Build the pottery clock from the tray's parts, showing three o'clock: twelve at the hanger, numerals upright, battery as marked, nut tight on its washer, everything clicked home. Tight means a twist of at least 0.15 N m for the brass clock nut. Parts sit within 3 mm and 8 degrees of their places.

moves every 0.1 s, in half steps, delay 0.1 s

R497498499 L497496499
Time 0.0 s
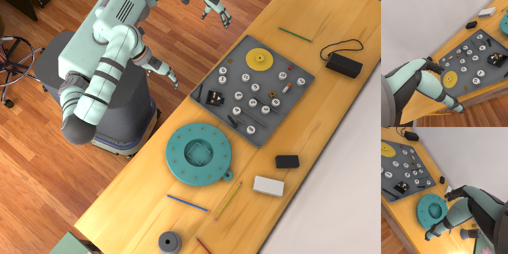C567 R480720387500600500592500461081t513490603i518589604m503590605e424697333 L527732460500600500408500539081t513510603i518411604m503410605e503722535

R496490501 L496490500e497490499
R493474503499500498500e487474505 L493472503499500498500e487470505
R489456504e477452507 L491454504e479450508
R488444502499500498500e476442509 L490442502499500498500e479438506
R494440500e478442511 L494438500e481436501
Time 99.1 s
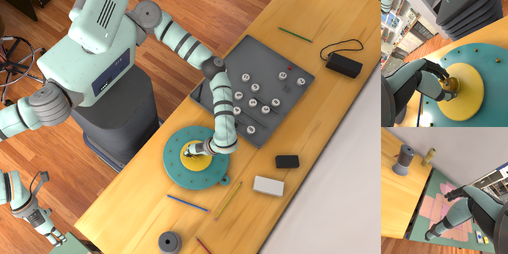C567 R405734271501600500554500416081t513490603i518589604m503590605e327710323 L509785342501600501598499520034t513484605i520438606m505438605e527741416

L501496502498394501500
L501498502498394501500
L501498502498396501500e517506562
L499496502496396501500
L499496502496396501500
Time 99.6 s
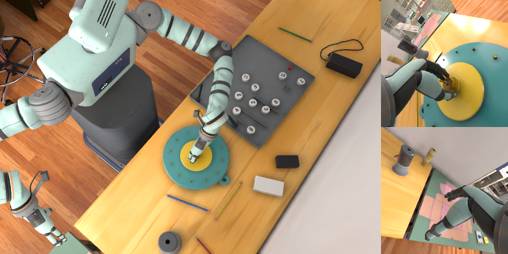C567 R405734271501600500554499416081t513490603i518589604m503590605e327709323 L509785342501600501536499593033t513483605i520438606m505438605e533743435

L499498502499396502500
L501498502499394502500
L501496502498394501500
L501496502499394498500t500497500i500502500m500501500
L501498502499394498500t500494500i500506500m500505500
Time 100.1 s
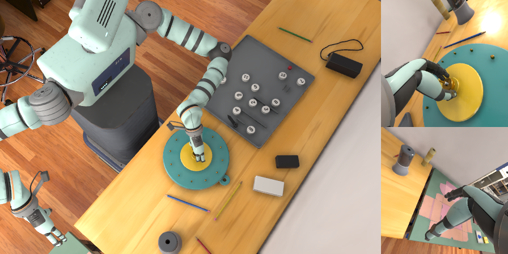C567 R405734271501600500554500416081t513490603i518589604m503590605e327709323 L509785342500600500433500575031t513482605i520439606m505438605e530745428

L502496501499396498500t500494500m500505500
L501496502502414499500t500494500i500506500m500505500
L501496502501440498500t500499499i500506500m500505500
L501496502501478498500i500501500m500503500
L501496502502518499500t501491498i499504499m500502499
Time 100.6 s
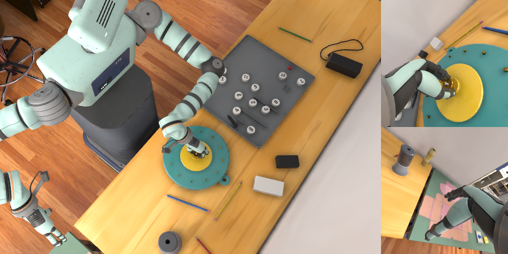C567 R405734271501600500554500416081t513490603i518589604m503590605e327709322 L509784342501600500405501532025t512481605i520444606m505444606e524745415

L499498504502556499500t502484497i499505498m500504498
L499498504500586500500t502480495i499508497m500506497
L501496502500600500500
L501496502500606500500t501483495m499507497
L501496502500606500500
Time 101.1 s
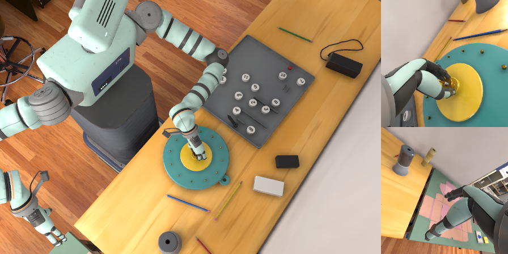C567 R405734271501600500554499416081t513490603i518589604m503590605e327709323 L509785343500600501452499588022t513478605i520444605m505444605e531746430

L501496502498606501500
L501496502498606501500
L502496501500606500500
L502494499501606502500
L500494500501604502500
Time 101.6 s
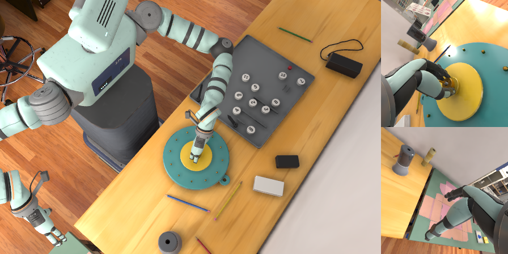C567 R405734271501600500554499416081t513490603i518589604m503590605e327709323 L509785343501600501548498588021t514478605i521444605m505444605e533742433

L500496500499604502500
L501496502499606502500t499484496i498509498
L499494502500606500500
L498494501500604500500t499486496
L498494501500586500500t500494498i500504499m500503499
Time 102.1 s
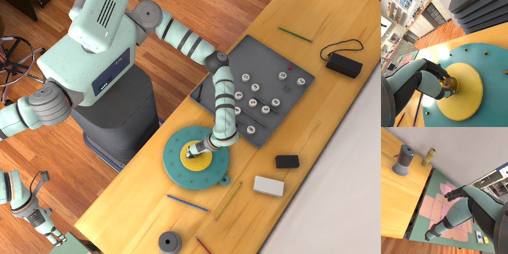C567 R405734271501600500554500416081t513490603i518589604m503590605e327709323 L509785343501600500600499508022t513478605i520444606m505444605e525739414

L499494502500562500500t501500500i501500500m500499500
L499494502500536500500t500501500i500499500
L499494502500514500500t500501500i500498500m500498500
Lt500502500i500498500m500498500
Lt500503500i500496500m500496500
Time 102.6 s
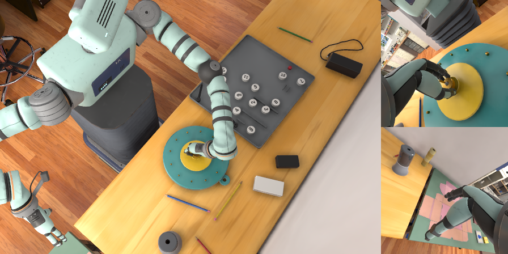C567 R405734271501600500554500416081t513490603i518589604m503590605e327709323 L509784342500600500598500478027t514480605i521441606m504441605e521737406

Lt499504500
Lm501498500
Lm501499500
L501498502500486500500t499500499
L499498502500468500500
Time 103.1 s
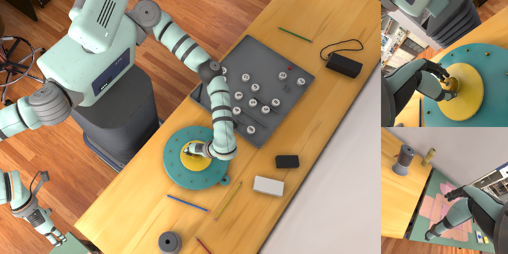C567 R405734271501600500554500416081t513490603i518589604m503590605e327709323 L509785342500600500599500486033t513484604i521438606m505438605e521737407

L499498504500440500500
L501498504500414500500
L501498502498400501500
L501496502498396501500
L501496502498394501500
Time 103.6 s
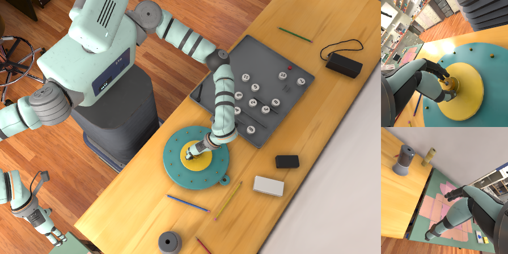C567 R405734271501600500554500416081t513490603i518589604m503590605e327709323 L509785342501600501582499557033t513483604i521438606m505438605e531742426

L499498502498394501500
L499496502498396501500e514496544
L499496502498396501500
L499498502498396501500
L501496502498394501500
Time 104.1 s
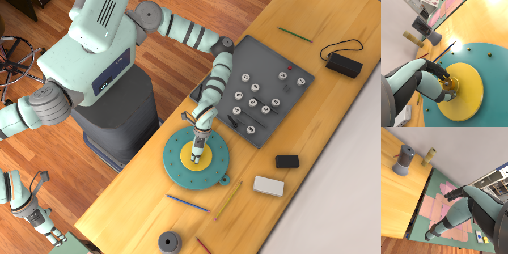C567 R405734271501600500554500416081t513490603i518589604m503590605e327709323 L509785343500600501487499599033t513483604i521438606m505438605e534741435

L501496502498394501500
L500496500498394501500i499503499m500501500
L501498502499394498500t500496500i499507499m500505500
L501498502501396498500
L499496502501414498500i500504500m500505500
